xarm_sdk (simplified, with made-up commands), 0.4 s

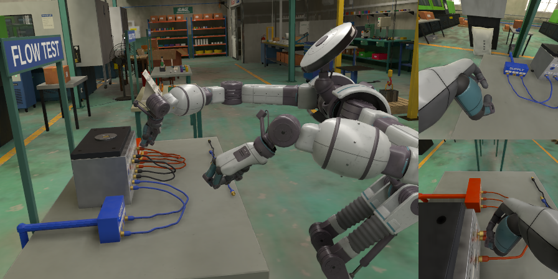R 969 -136 125, 46 19 -87, -14 -95 -28, 0, tips 22 50 133, 28 64 135, 9 55 82. L 568 546 222, 29 -48 -82, -85 -53 1, 9, tips 24 -37 133, 26 -80 135, 8 -54 93. Base. Camera 516 1608 667, 8 -96 -28, -100 -6 -5
right.set_servo_cartesian([969.2, -136.1, 124.9, -162.3, -24.1, -15.9])
right.set_gripper_position(0)
right.move_thumb(22.4, 49.7, 133.0)
right.move_index(28.1, 63.6, 134.7)
right.move_middle(9.0, 54.9, 81.7)
left.set_servo_cartesian([567.6, 546.3, 221.9, 179.5, -34.4, -58.1])
left.set_gripper_position(66)
left.move_thumb(24.0, -37.3, 133.1)
left.move_index(26.1, -79.6, 135.1)
left.move_middle(8.0, -54.2, 92.6)
base.move(0.0, 0.0, 0.0)

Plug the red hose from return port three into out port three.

right.set_servo_cartesian([969.4, -136.4, 123.0, -162.3, -24.1, -15.9])
right.set_gripper_position(1)
right.move_thumb(23.5, 49.7, 132.3)
right.move_index(28.4, 64.9, 135.1)
right.move_middle(9.0, 55.2, 77.9)
left.set_servo_cartesian([567.9, 546.1, 221.9, 179.5, -34.4, -58.1])
left.set_gripper_position(67)
left.move_thumb(23.9, -37.3, 133.1)
left.move_index(25.9, -79.7, 134.9)
left.move_middle(8.0, -54.2, 92.7)
